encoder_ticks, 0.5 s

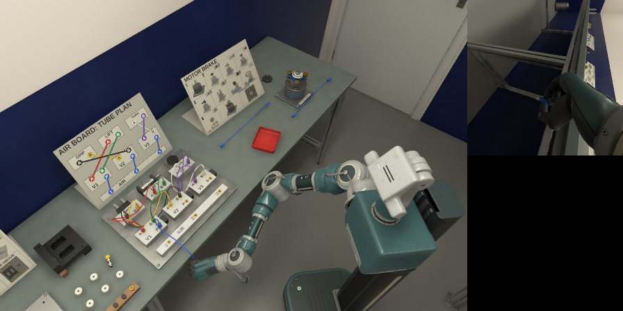R joints 42 28 -73 89 -12 -66 18, 621 -105 732, 47 -64 -61, 79 62 -4, 2, tips 18 33 107, 19 56 108, 7 43 72, -10 40 65, -21 39 59. Torso joints 656. Base. Camera 533 428 2100, -7 -61 -79, -99 11 0
2522,2366,1220,3059,1910,1298,2258,2,18,33,107,19,56,108,7,43,72,-10,40,65,-21,39,59,656,0,0,2048

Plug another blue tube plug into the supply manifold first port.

2514,2358,1219,3109,1904,1242,2250,0,19,42,102,20,47,103,7,43,66,-10,40,59,-21,40,55,656,0,0,2048
